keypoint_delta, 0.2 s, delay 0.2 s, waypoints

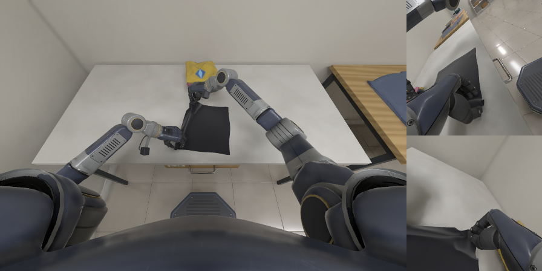R -51 532 510, -20 98 0, -83 -17 53, 0, tips 19 45 124, 23 52 126, 7 45 124, -13 47 122, -28 49 109. L -129 600 286, 1 100 1, -98 2 -17, 26, tips 15 -26 124, 21 -67 125, 4 -67 125, -13 -68 122, -27 -70 109. Base. Head 0 60. Camera 1415, 0 87 50, 100 0 0

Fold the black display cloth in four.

R500500501504502497497500502t501532481i496476488m498495497r500501500l501501500 L500503500503501501495501499t500498500i500503501m501502500r500502500l500502500 B500500500 E500499
